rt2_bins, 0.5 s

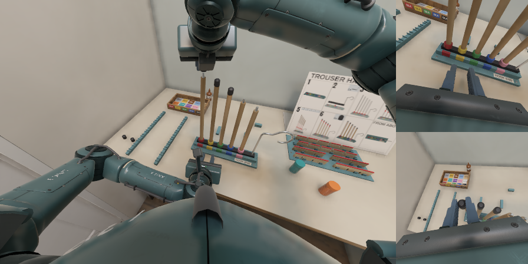R 495 7 1157, 74 5 -67, 7 -100 0, 17. L 405 -21 846, 87 -18 -45, -19 -98 2, 25. Base. Head 3 46. Camera 110 4 1289, 70 3 -72, 5 -100 0

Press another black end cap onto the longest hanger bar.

0 139 128 118 128 128 128 255 128 128 128 128 128 128 197 128 128 128 128 128
